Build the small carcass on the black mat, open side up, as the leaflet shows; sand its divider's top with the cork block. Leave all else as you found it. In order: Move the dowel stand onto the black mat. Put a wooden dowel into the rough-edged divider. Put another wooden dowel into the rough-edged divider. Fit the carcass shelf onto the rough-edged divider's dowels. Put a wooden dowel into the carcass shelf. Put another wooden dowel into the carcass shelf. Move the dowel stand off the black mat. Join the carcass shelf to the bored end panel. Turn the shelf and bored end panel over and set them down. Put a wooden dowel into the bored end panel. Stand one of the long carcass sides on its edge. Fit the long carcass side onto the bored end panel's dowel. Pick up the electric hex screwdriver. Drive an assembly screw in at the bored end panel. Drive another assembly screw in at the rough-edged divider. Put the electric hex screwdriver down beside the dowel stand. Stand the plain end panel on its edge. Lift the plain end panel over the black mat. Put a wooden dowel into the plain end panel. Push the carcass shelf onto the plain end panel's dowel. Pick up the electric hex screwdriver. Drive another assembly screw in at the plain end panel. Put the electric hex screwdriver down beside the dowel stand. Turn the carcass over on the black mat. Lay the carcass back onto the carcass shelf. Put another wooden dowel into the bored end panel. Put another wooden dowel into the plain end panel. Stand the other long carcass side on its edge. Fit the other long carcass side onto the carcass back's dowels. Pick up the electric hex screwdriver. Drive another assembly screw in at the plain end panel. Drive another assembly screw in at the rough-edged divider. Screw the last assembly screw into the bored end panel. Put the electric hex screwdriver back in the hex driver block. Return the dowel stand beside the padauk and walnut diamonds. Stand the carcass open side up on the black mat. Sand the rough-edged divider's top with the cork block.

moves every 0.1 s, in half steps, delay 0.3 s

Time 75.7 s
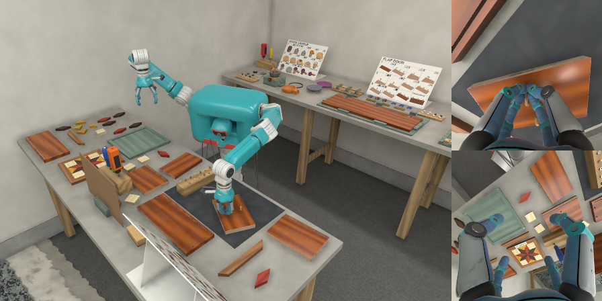C531 R396652630500600500447500415096t500445623i555500623m500555623r445500623e376623695 L493732511500600500427500569007t500507625i506500625m500487623r489500623e538665567

L502486501t500492496i489500494m500510496r511500496
L499480502t500491496i487500493m500511495r512500495
L499476502t500490495i486500492m500513494r513500493
L501464502t500490494i485500491m500514493r514500492
L501458502t500489494i484500490m500515492r515500491
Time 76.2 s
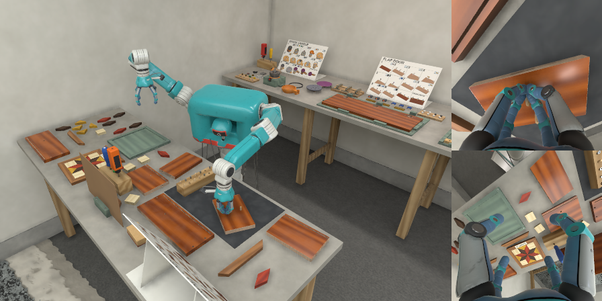C531 R396652630500600500447500415096t500445623i555500623m500555623r445500623e376623695 L493730511500600500428500569004t500507624i505500624m500489623r492500623e538665568

L501470502t500495497i493500496m500506497r506500497
Lt500496498i494500497r505500497
Lt500497497
Lt500496497i494500496
Lt500496497i494500496
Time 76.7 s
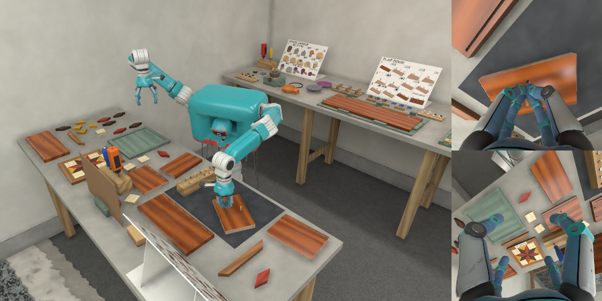C531 R396652630500600500447500415096t500445623i555500623m500555623r445500623e376623695 L493723511500600500427500569005t500508624i505500624m500489623r491500624e538662568

L501500502i495500497
L501516502t500496498i495500497
L501532502
L499534502t500497498
L499524502i495500497
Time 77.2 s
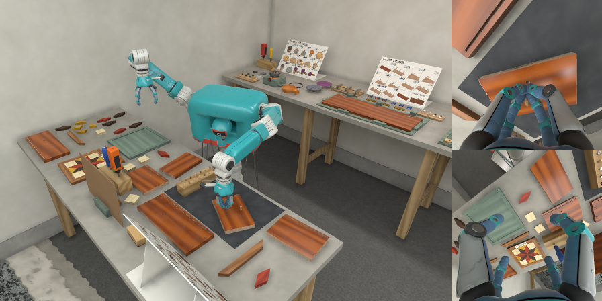C531 R396652630500600500447500415096t500445623i555500623m500555623r445500623e376623695 L493725511500600500427500569005t500508623i505500623m500489623r491500623e538662568

L502510501499500502500
L502502501t500497498i496500497
Lt500501499i501500499m500502498r502500498
Lt500508499i509500500m500497499r495500499
Lt500512500i515500501m500493500r491500500
